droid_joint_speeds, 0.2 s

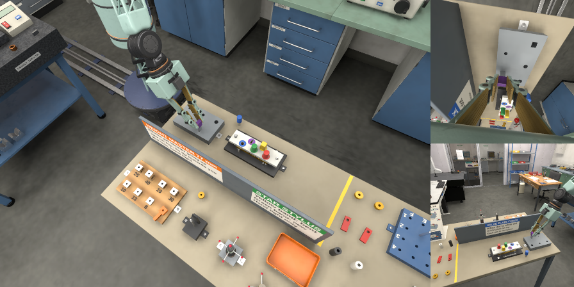R joints 83 51 97 64 17 -93, 229 -936 95, 30 -36 -88, 77 64 0, 25. Torso joints 222. Base. Camera 204 -1533 930, 7 49 -87, 96 -26 -6

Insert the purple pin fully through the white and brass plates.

[-0.04, -0.09, -0.09, -0.50, 0.07, 0.56, 0.92, 0.000, 0.000, 0.000, 0.00]
